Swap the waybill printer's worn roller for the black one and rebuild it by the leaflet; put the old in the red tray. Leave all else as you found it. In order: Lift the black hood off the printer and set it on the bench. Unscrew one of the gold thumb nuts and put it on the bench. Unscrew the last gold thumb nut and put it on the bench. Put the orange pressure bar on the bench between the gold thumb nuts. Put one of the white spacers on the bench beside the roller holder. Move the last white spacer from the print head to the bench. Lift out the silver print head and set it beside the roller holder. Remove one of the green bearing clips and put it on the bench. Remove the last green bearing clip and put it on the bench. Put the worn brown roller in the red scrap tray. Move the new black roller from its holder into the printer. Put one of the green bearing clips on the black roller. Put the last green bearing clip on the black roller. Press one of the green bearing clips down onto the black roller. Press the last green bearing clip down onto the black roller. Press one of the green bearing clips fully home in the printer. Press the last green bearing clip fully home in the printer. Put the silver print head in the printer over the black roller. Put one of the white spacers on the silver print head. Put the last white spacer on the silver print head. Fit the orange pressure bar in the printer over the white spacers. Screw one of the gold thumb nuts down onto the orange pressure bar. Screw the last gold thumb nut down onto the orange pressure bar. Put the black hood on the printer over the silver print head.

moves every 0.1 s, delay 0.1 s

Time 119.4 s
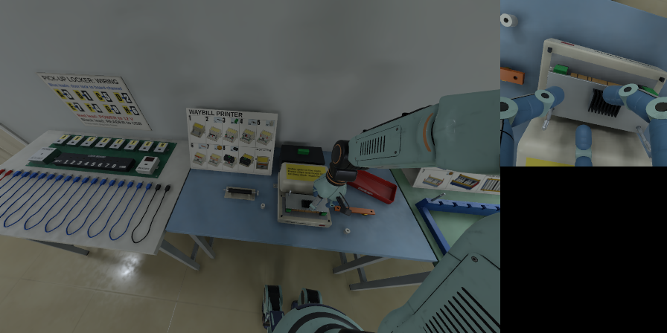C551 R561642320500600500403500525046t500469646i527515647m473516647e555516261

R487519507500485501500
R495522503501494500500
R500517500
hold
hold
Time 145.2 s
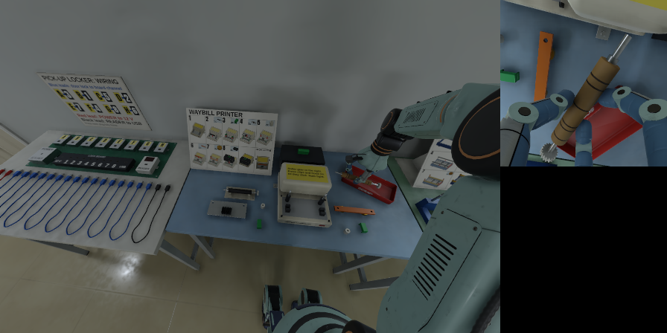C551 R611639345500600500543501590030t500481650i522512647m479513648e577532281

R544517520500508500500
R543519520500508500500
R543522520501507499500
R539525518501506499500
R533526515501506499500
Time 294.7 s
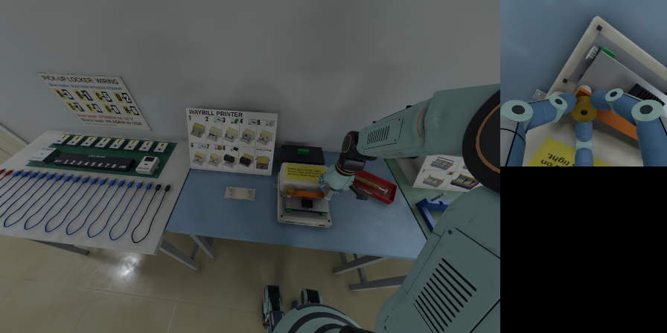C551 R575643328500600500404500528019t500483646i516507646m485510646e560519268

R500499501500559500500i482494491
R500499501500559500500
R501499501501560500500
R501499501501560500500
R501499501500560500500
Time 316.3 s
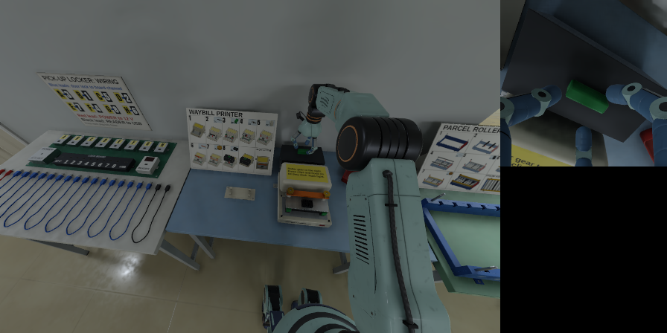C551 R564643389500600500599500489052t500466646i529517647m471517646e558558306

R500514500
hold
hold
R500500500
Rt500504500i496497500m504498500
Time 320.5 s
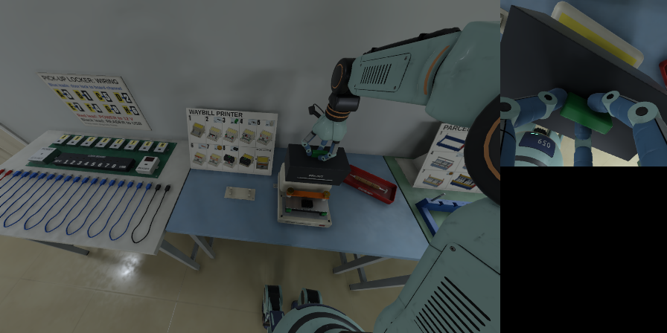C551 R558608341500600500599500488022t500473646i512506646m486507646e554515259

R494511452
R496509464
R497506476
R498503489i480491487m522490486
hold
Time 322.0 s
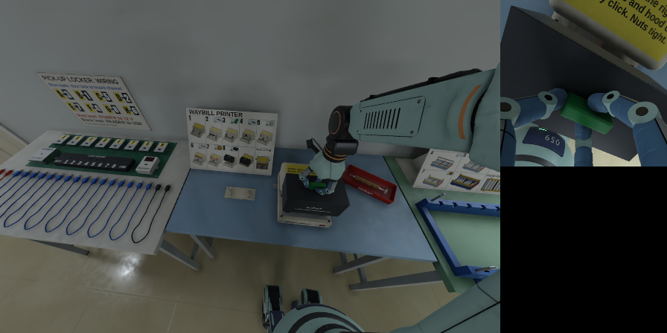C551 R556624324499600500599500487022t500473645i512507646m486508646e554512252

R500529500
R500526500i479492488
R500521500
R500511500
hold
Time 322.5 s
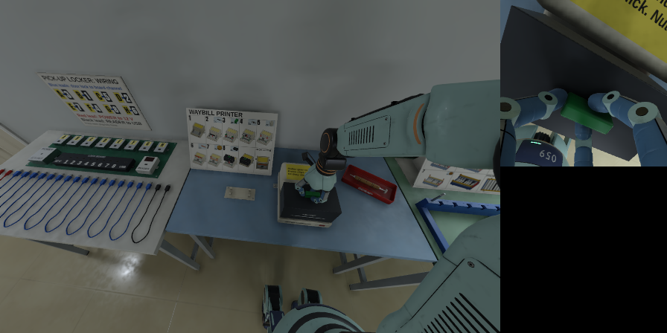C551 R556637323499600499599500487022t500473645i512507646m486508646e554515259

R500499499
hold
R500500500
R500502500
R500504500
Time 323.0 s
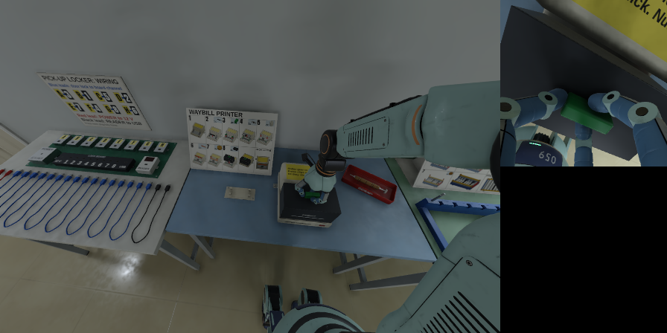C551 R556637323499600500599501487022t500473645i512507646m486508646e554515260

R500505500
R501506500
R500509499
R500510499
R500510499i480489487m521488487
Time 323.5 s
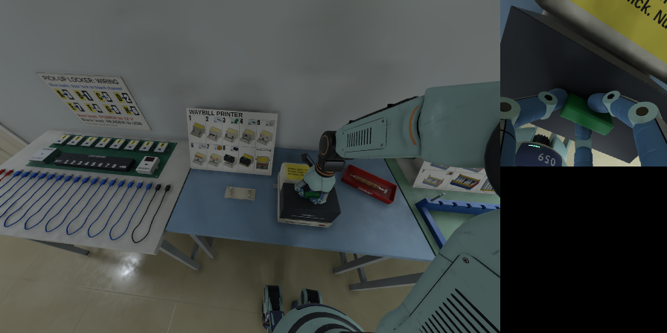C551 R555638324500600500599500487021t500473645i512507645m486507645e554515261

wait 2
R500505499
R500501499
R500498499
R500497499
R500497499
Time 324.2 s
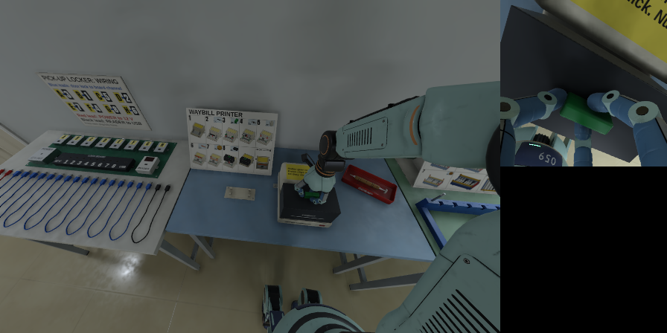C551 R556638323499600500599501487022t500473645i513506646m487507645e554515260

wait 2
R500499499t500508497i489495494m511494494
R500500499t500501500i499500500m501500500
Rt500498500i502501500m498501500
Rt500496500i503502500m496502500
R500499500t500489500i514509500m485509500
R500496500t500476500i528518499m475515500
R500487500t500468501i535522500m468519501
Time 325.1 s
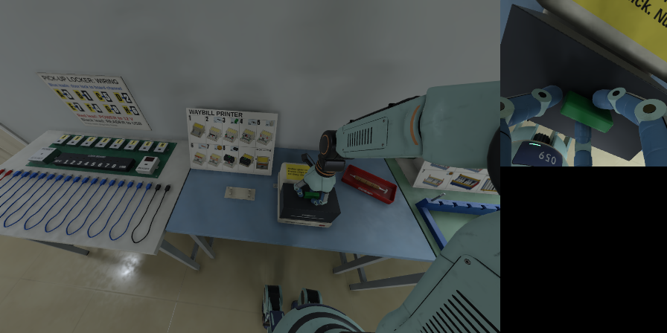C551 R556637323499600500599500487051t500460646i526514646m473515646e554515259

R500476499t500479500i525515500
R500468495t500493500i512507500
R499465490t500502500i503502500
R498465484
R498466478
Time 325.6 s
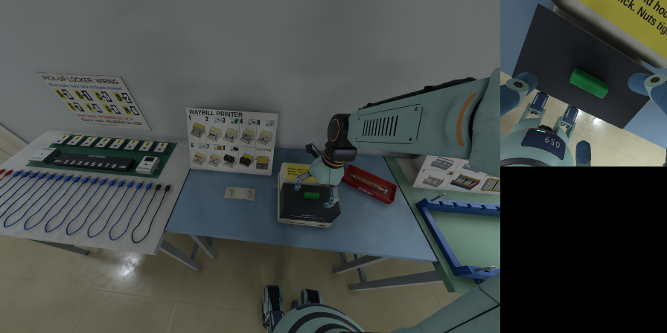C551 R555620319500600500599501487100t500441647i550529647m450529647e553510246

R497470476
R497475477
R498482483
R499489489
R500495494
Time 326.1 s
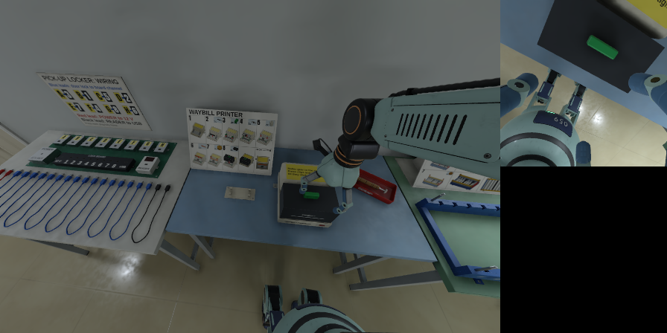C551 R554608309500600500599500487100t500442647i550529647m450529647e553508230

hold
hold
hold
hold
hold
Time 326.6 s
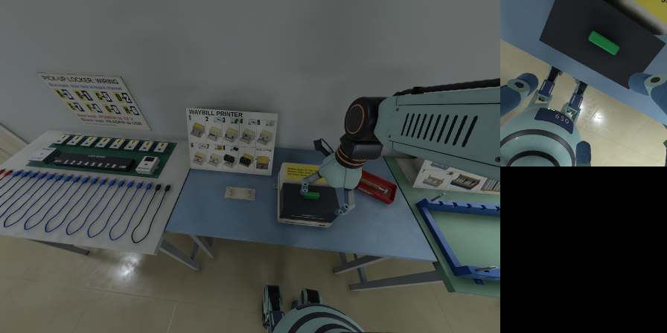C551 R554608309499600500599500487100t500442647i550529647m450529647e553508230

hold
hold
hold
hold
hold
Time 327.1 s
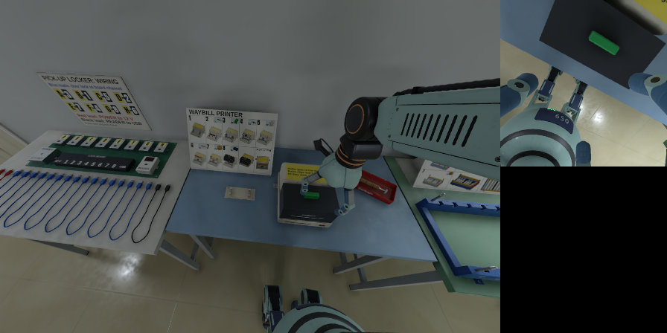C551 R554608309499600500599500487100t500442647i550529647m450529647e553508230

done
